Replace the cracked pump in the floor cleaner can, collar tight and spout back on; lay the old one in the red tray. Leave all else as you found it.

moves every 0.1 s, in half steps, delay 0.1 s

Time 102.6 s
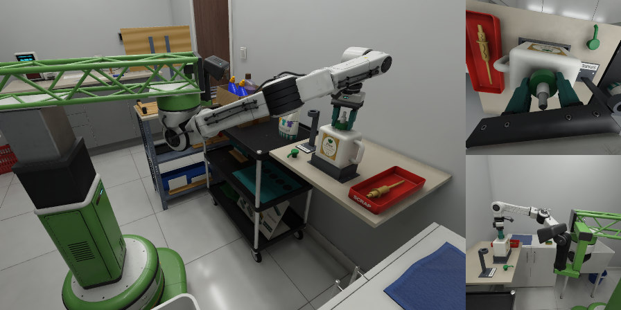C530 R600592452500600500426500568046e533547405

R500500500500520500500
R500500500500516500500
R500500500500510500500
hold
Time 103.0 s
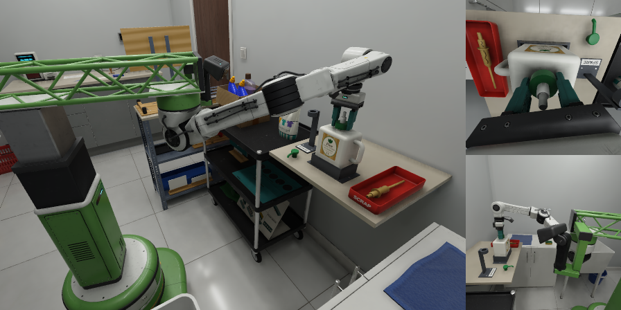C530 R600592452500600500434500575046e533547405

hold
R500498500500504500512
hold
hold
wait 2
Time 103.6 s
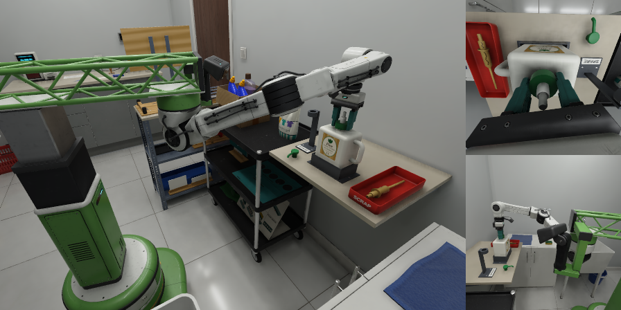C530 R600592452500600500435500576055e533547405

hold
hold
hold
R500480500500488500500
R500456500500474500500
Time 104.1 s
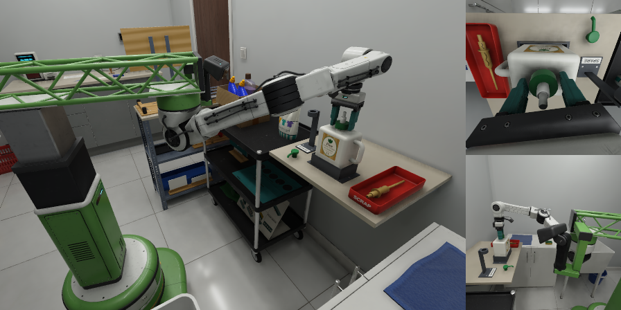C530 R600592452500600500435500576058e533546406

R498430501500458500500
R495418504499444498500
R482428516499424488500
R469450528498408480500e478488469
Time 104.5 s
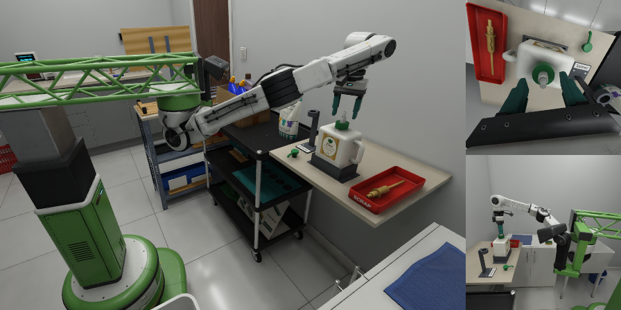C530 R600577452502600501413501549058e531540409

R457480538496402472500e477508444
R451502546494404466500e481526435
R445510547491406463500e483532436
R445516547486406460500e494548443
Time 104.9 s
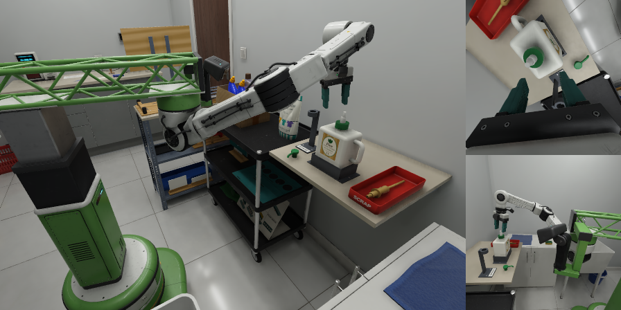C530 R590573461523597505405523480058e527544396

R446526545481408458500
R450536544479410456500
R453552539475414455500
R457570531472418454500
